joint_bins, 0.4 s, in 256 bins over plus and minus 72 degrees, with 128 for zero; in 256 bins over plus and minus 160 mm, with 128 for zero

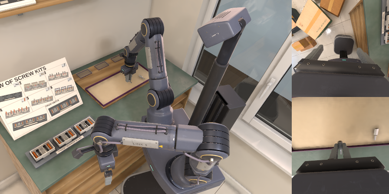R joints 75 13 -8 112 -1 36 -17, 102 -563 83, -1 0 -100, -91 -42 0, 14. L joints -25 19 0 89 -18 81 29, 429 118 318, 0 0 -100, 0 -100 0, 110. Torso joints 585. Base. Camera 535 535 1135, -33 -62 -71, -93 34 13

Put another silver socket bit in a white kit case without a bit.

99 126 129 137 110 125 172 28 128 128 128 128 128 128 128 255 128 128 128 128
